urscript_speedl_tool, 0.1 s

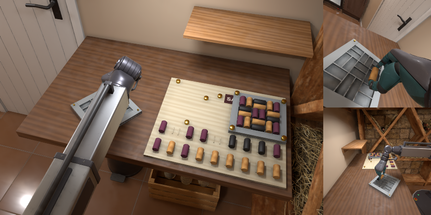R -191 807 763, -1 100 0, -62 0 78, 20, tips 15 16 122, 15 70 123, 7 32 70, -8 29 64, -17 31 57. Base. Camera 1725, 0 75 66, 100 0 0

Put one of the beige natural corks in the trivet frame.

speedl(in_tool([-0.006, 0.001, 0.055, 0.00, 0.00, 0.00]), a=5)
rq_move(240)
set_thumb([0.000, 0.000, 0.000])
set_index([0.000, 0.000, 0.000])
set_middle([0.000, 0.000, 0.000])
set_ring([0.000, 0.000, 0.000])
set_little([0.000, 0.000, 0.000])
set_base([0.000, 0.000, 0.00])
